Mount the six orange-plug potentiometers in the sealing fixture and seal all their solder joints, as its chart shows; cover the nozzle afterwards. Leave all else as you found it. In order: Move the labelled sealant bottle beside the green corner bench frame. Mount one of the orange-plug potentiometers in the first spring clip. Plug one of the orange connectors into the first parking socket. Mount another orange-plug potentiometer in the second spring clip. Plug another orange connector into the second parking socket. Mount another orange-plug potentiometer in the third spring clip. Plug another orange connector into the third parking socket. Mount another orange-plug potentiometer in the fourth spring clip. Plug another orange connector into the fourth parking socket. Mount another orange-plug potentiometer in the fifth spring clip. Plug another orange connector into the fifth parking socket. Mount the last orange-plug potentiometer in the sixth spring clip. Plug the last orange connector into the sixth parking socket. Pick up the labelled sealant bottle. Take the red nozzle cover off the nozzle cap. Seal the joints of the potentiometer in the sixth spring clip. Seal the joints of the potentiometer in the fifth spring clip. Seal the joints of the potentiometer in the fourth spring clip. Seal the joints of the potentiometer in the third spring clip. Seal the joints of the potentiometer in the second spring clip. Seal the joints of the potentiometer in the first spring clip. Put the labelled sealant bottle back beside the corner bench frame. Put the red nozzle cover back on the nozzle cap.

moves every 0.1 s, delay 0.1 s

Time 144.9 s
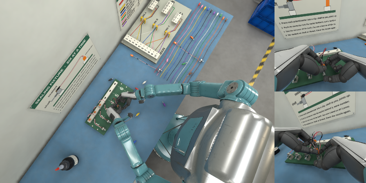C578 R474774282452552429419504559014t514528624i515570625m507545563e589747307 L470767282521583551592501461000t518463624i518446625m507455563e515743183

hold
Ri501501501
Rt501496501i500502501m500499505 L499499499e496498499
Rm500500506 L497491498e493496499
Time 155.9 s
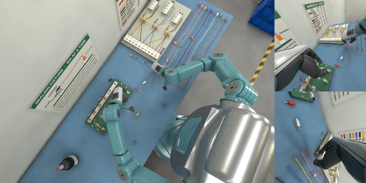C578 R535768349525590535413505549008t515530624i515562625m506544566e613727343 L485741295534594510528500404014t515473624i515433625m506456574e492719201

R486474508482493504500 L500502500
R487475508481493504500 L500502500
R487475509481494504500m500501498 L500502500
R486476509481494504500 L500502500
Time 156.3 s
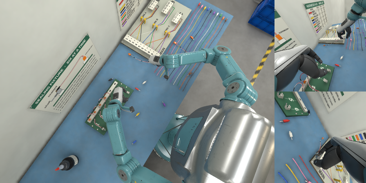C578 R529759351519597514409512539008t515530624i515562626m506544564e613721347 L485742295534594510528500404014t515473624i515433625m506456574e492719201

R486476509481494504500 L500502500
R487476509481494504500 L500502500
R487476508481494504500 L500502500
R487476505481494504500
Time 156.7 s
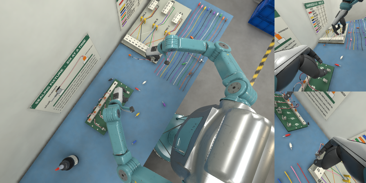C578 R523748353514598489405516527008t515530624i515562626m506545562e610717351 L485743295534594510528500404014t515473624i515433625m506456574e493719201

R488477499482494504500 L500502500
R490480491482494504500
R494482481482494504500 L500502500
R496484473481494504500
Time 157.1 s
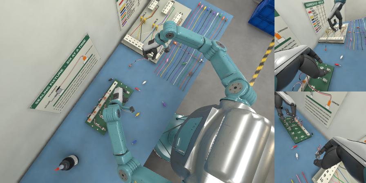C578 R518738349510592461402516512008t515530624i515562626m506545562e603715351 L485744295534594510528500404014t515473624i515433625m506456574e493720201

R498485466481493504500 L500502500
R498486462481493503500 L500502500
R498487460482494503500 L500502500
R498487460481494503500 L500501500
